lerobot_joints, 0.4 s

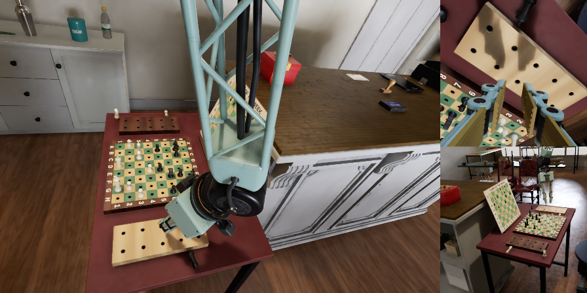R joints 73 32 132 49 33 29, 316 -456 99, 36 23 -90, -55 83 -1, 27. Torso joints 109. Base. Camera 3 -395 662, 69 -32 -65, -27 -94 19
{"j1.pos": 72.8, "j2.pos": 32.1, "j3.pos": 131.6, "j4.pos": 48.6, "j5.pos": 33.2, "j6.pos": 28.6, "grip.pos": 15, "t1.pos": 109.4, "forward.pos": 0.0, "left.pos": 0.0, "turn_left.pos": 0.0}

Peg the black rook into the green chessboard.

{"j1.pos": 86.0, "j2.pos": 37.1, "j3.pos": 130.7, "j4.pos": 57.9, "j5.pos": 43.0, "j6.pos": 16.8, "grip.pos": 15, "t1.pos": 109.4, "forward.pos": 0.0, "left.pos": 0.0, "turn_left.pos": 0.0}
